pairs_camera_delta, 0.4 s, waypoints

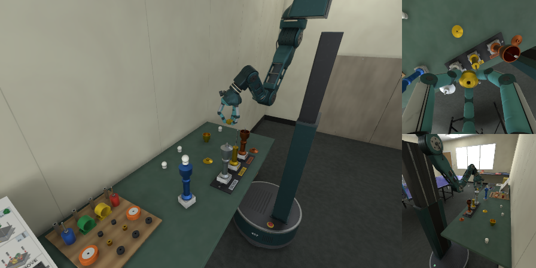R 148 -68 977, -1 88 47, 100 2 -1, 32, tips 0 -24 151, 20 12 151, -21 12 152. Base. Camera 697, 1 -88 -47

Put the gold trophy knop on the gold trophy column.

position x=+46 y=+6 z=-27 rotation rx=+0.1 ry=-6.3 rz=-3.4 grip=-14 thumb thumb_x=+0 thumb_y=+9 thumb_z=-4 index index_x=-10 index_y=-5 index_z=-4 middle middle_x=+12 middle_y=-7 middle_z=-5 | base forward=+1 left=+0 turn_left=+0.0
